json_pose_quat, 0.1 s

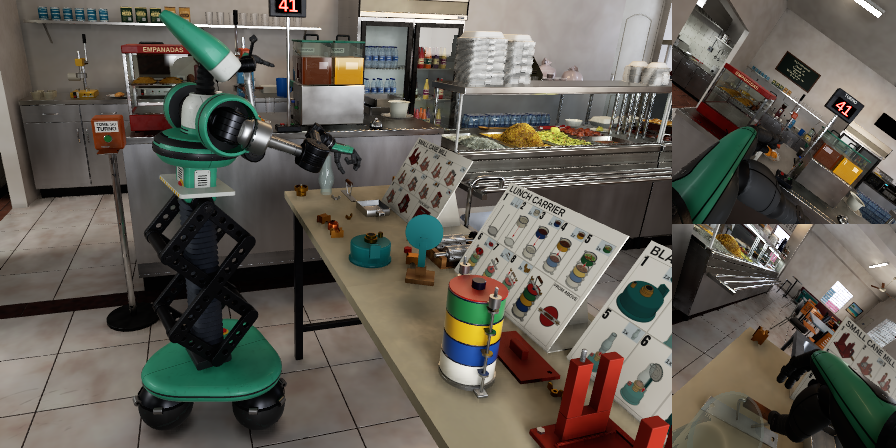R 619 0 120, 26 -7 -96, 93 -27 27, 39, tips 15 20 124, 24 74 125, 7 74 125, -10 40 66, -21 39 60. L 404 380 531, 90 40 -17, 36 -91 -21, 96, tips 15 12 123, 21 -106 124, 4 -106 125, -13 -107 122, -28 -104 102. Base. Camera -511 -1726 646, 49 80 -35, 85 -52 2
{"right": {"position": [0.619, 0.000, 0.120], "rotation": [0.107, 0.792, 0.596, 0.083], "gripper": 0.039, "thumb": [0.015, 0.020, 0.124], "index": [0.024, 0.074, 0.125], "middle": [0.007, 0.074, 0.125], "ring": [-0.010, 0.040, 0.066], "little": [-0.021, 0.039, 0.060]}, "left": {"position": [0.404, 0.380, 0.531], "rotation": [0.201, -0.760, -0.076, -0.613], "gripper": 0.096, "thumb": [0.015, 0.012, 0.123], "index": [0.021, -0.106, 0.124], "middle": [0.004, -0.106, 0.125], "ring": [-0.013, -0.107, 0.122], "little": [-0.028, -0.104, 0.102]}, "base": [0.000, 0.000, 0.000]}

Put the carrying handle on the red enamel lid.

{"right": {"position": [0.620, 0.000, 0.116], "rotation": [0.106, 0.792, 0.596, 0.082], "gripper": 0.038, "middle": [0.007, 0.073, 0.125], "little": [-0.021, 0.039, 0.059]}}
